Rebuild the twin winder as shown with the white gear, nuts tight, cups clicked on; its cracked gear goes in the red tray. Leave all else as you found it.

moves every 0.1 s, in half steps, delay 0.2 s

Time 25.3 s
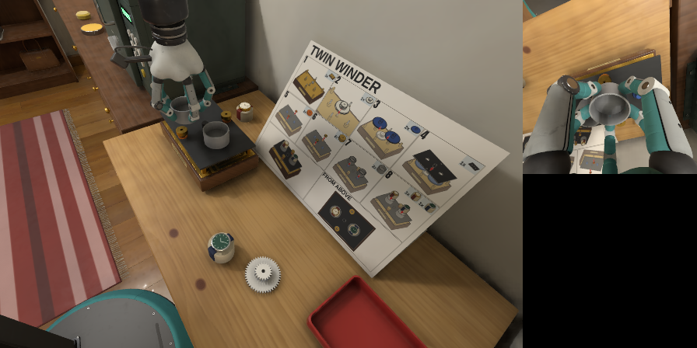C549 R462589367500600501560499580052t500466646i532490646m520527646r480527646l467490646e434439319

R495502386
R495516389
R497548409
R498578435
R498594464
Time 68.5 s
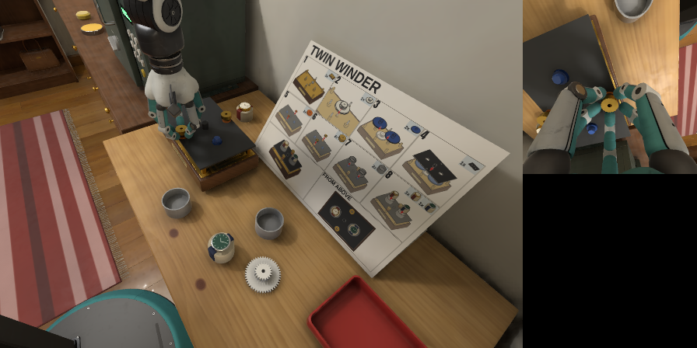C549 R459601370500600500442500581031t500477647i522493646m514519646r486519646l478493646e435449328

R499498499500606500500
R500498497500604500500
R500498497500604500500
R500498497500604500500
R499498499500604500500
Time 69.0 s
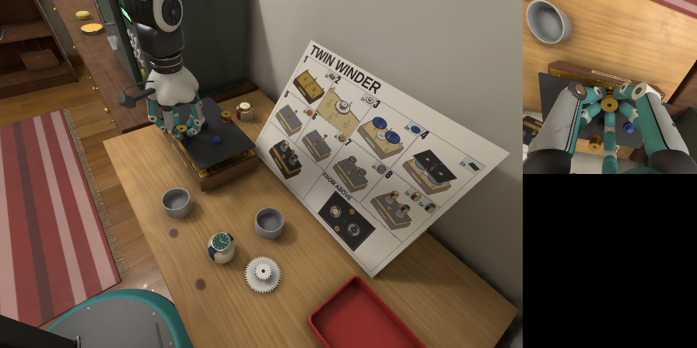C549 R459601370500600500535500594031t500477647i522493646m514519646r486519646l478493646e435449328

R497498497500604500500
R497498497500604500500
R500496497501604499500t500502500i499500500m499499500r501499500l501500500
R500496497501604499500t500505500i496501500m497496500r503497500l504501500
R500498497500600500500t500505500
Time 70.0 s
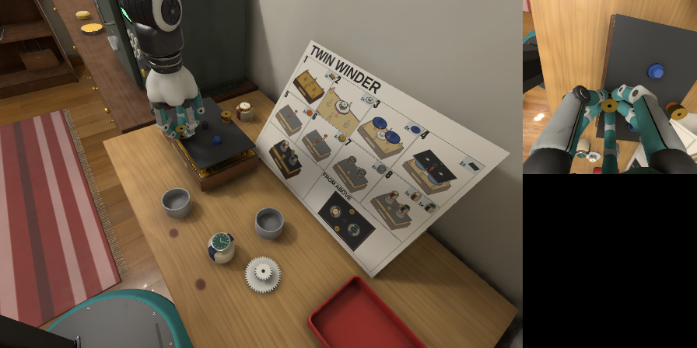C549 R459601370500600500600500494022t500481647i518494647m511515648r488516647l480494647e435449328

R499498496500396500500t500512494i487503492m493489492r511488492l516506492
R500498497501396501500t500512493i486503491m492488491r510487491l516506491
R500496497501396501500t500512494i486503492
R499496499500396500500r509488492l515504492
R500496500501394499500m491489492
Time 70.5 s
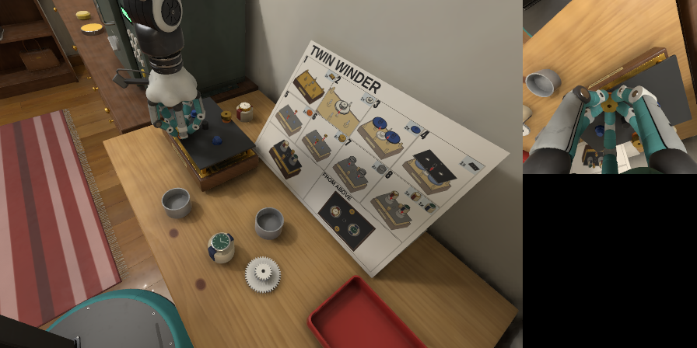C549 R459601369499600500556500583019t500483647i517494646m510513646r489515646l482495646e435449327

R500496500501394499500
R501496499500396500500
R501496499500396500500
R500496500501396499500
R500496500501396499500
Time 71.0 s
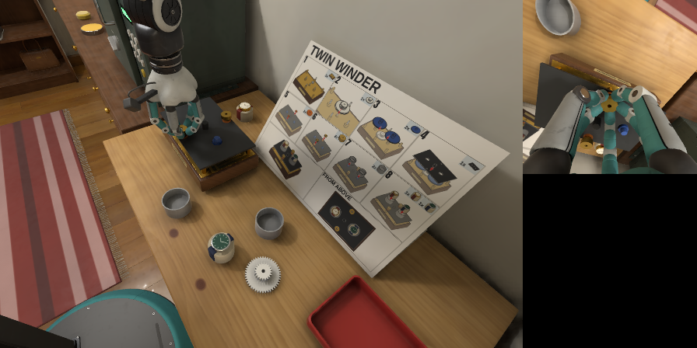C549 R459601369500600500462500593019t500483647i517494646m510513646r489515646l482495646e435449328

R500496500500396500500
R500496500500394500500
R500496500501394501500
R500496500501396501500
R500496500501396499500
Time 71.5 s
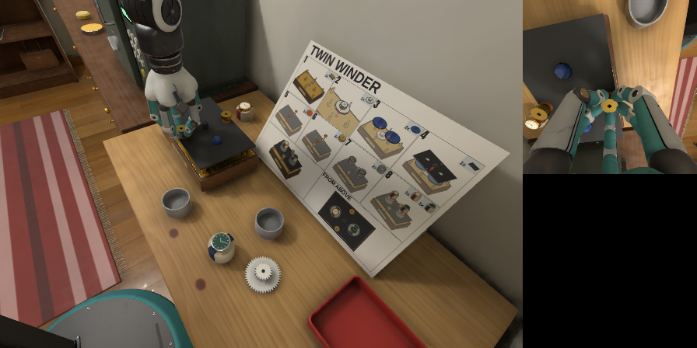C549 R459601369500600500402500521019t500483647i517494646m510513646r489515646l482495646e435449328

R500496500501396499500
R500496500500396500500
R500498500500400500500l515502492
R497496500500434500500
R499494499503474500500
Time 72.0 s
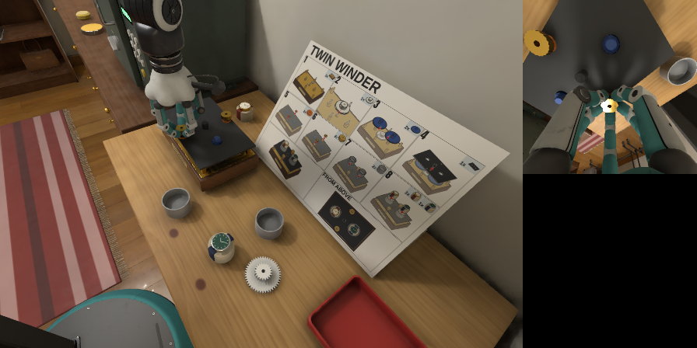C549 R459601369500600499424500434019t500483647i517494646m511513646r490515646l482496646e435449328

R499492499
R499490499
Rt500508496i490502495m493493495r506492495l511500495
hold
hold
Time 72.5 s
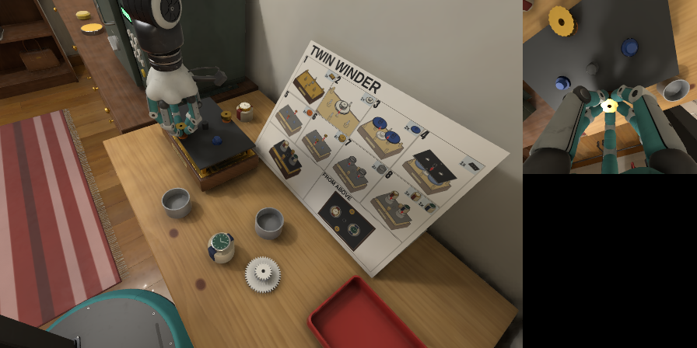C549 R459600370500600501428500431020t500483647i517494646m510514646r489516646l482495647e435447327

hold
R494496508
R490494519
R484494530
R482496537
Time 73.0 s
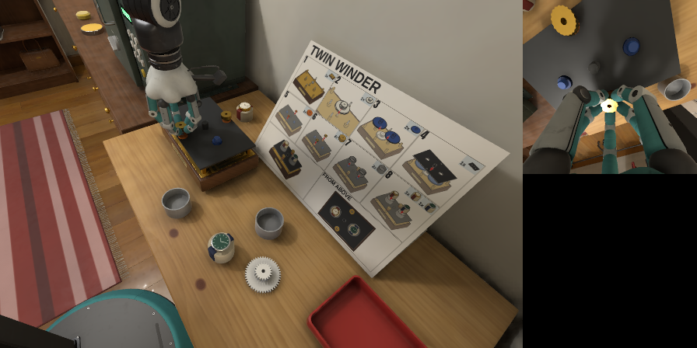C549 R458600372500600501428500431020t500483647i517494646m510514646r489516646l482495647e434448327

R482502540
R484506536
R489514523500500500500
R495518510
R497514500
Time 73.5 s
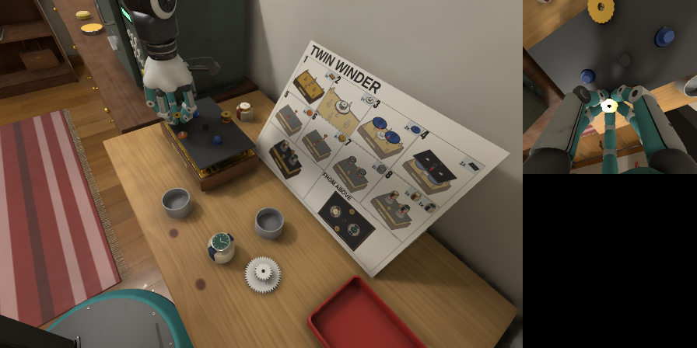C549 R454602382500600500428500431020t500483647i517494646m510514646r489516646l482495647e431452332

R499504499t500507497i492502496m495495497r504493497l508501496
Rt500502499i497501499m498498499r502498499l503500499
Rt500499500i501500500m501500500r500501500l500499500
Rm501500500
Rt500499500m500501500l499500500
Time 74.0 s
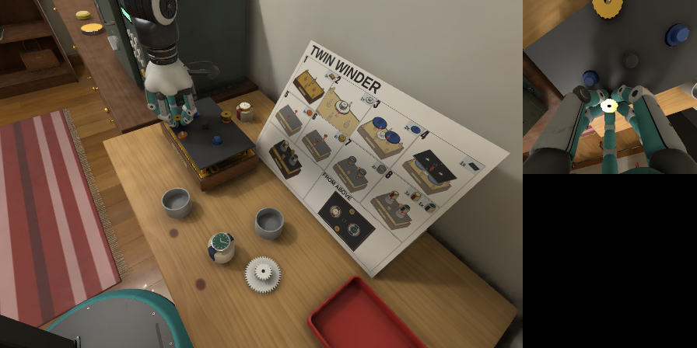C549 R454603382500600500428500431022t500481647i518494646m511514647r488516647l481494647e431454333

Ri501499499m500501499r499501499
Rt500497499i503499499m502503499r498502499l497499499
Rt500493499i507498500m504505500r496506500l494498499
Rt500492500i508498501m505507501r495506501l493497500
Ri505498501r497504501l495498500
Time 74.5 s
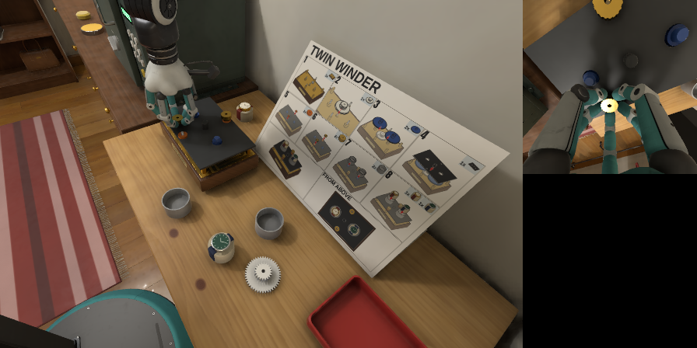C549 R454603382500600500428500431029t500477647i521493646m513517646r487519646l478494646e431454333

Rt500498500
Ri501500500
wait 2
R500490497
R500482497
R499474499
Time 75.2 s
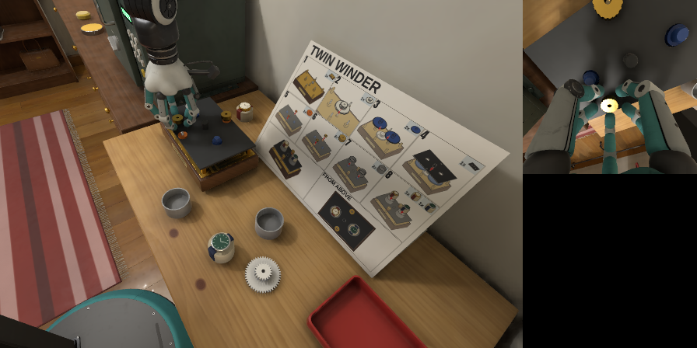C549 R454603382500600500428500431040t500472647i527492646m517523647r484523647l473492646e431453333

R497474497500508500500
R502476496500542500500
R506478498500578500500
R510482499500596500500
R514486501500600500500
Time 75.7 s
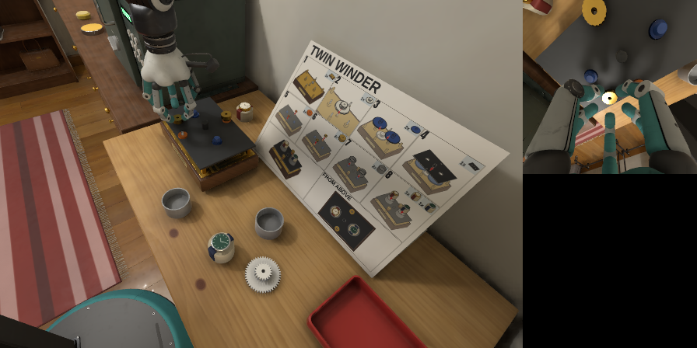C549 R455596382500600500407500464040t500472647i527492646m517523647r484523647l473492646e430449330

R517488501500600500500
R517488501500600500500
R518490500500600500500
R518490500500600500500
R518492500500600500500
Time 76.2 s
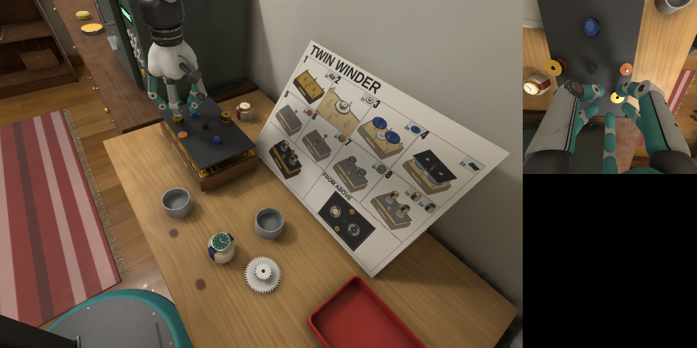C549 R460594383500600500415500553040t500472647i527492646m517523647r484523647l473492646e432449329

R517492501500600500500
R517494501500600500500
R518494500500600500500
R520494498500600500500
R518494500500600500500
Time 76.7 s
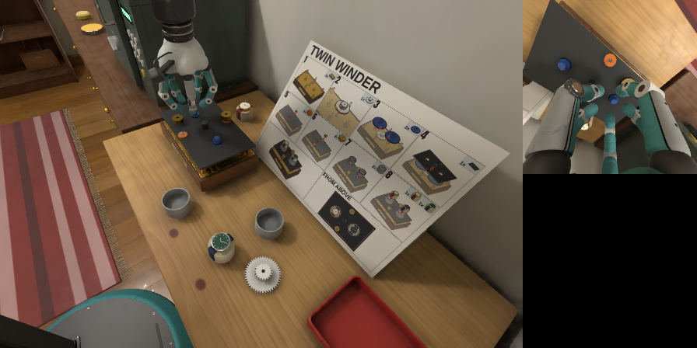C549 R464593383500600500483500599040t500472647i527492646m517523647r484523647l473492646e434449329

R517494501501600499500
R518494500501600499500
R520494501500600500500
R520494501501600501500
R518496500500600500500
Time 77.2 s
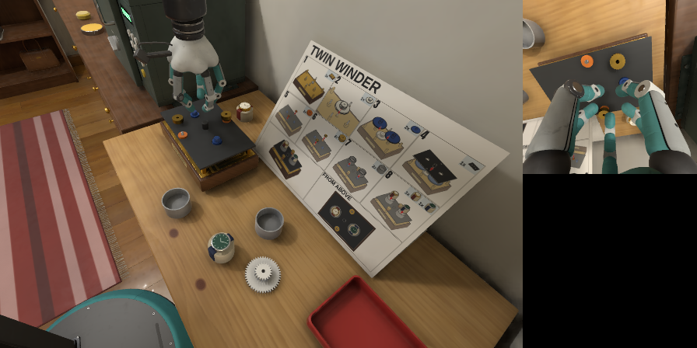C549 R470592385500600500576500566040t500472647i527492646m517523647r484523647l473492646e436450328

R518496500500598500500
R520494501501598499500
R518494500501600499500
R518496500500600500500
R518498500500600500500
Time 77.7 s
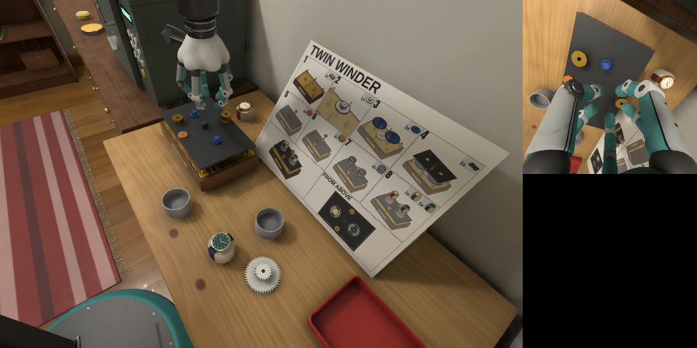C549 R475591385500600500598500479040t500472647i527492646m517523647r484523647l473492646e439452328

R520498501500600500500
R518498500500600500500
R518498500500600500500
R518500500500600500500
R517504501501600499500
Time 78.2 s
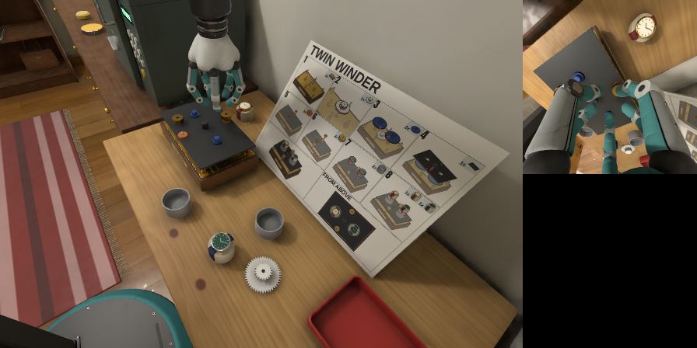C549 R480591386500600500550500413040t500472647i527492646m517523647r484523647l473492646e441454328

R514508501501598499500
R510510499500586500500
R507510499500570500500
R503506497500540500500
R500502497500514500500
